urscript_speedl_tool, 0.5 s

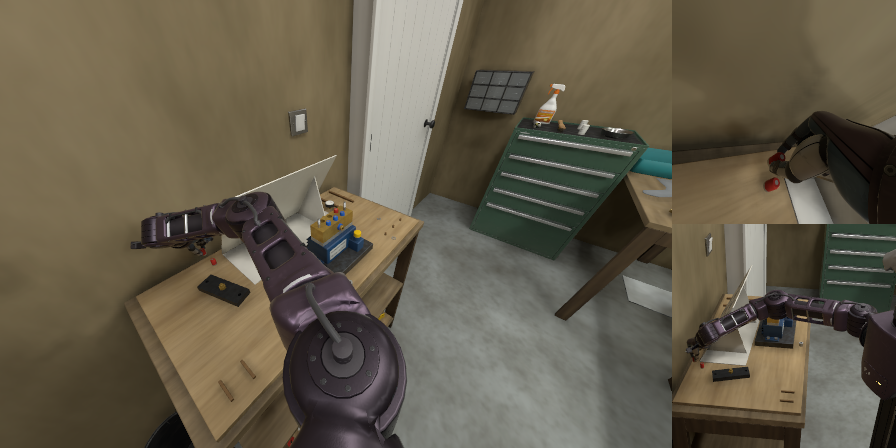R -418 481 508, -1 99 12, -8 -12 99, 3, tips 13 28 105, 13 52 106, 5 37 56, -9 34 50, -18 34 45. Base. Head -80 37. Camera 555, 0 60 80, 100 0 0

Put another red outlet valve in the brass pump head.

speedl(in_tool([-0.009, -0.121, -0.072, 0.06, 0.07, -0.67]), a=5)
rq_move(255)
set_thumb([0.000, 0.000, 0.000])
set_index([0.000, 0.000, 0.000])
set_middle([0.000, 0.000, 0.000])
set_ring([0.000, 0.000, 0.000])
set_little([0.000, 0.000, 0.000])
set_base([0.000, 0.000, 0.000])
set_head([0.00, 0.00])
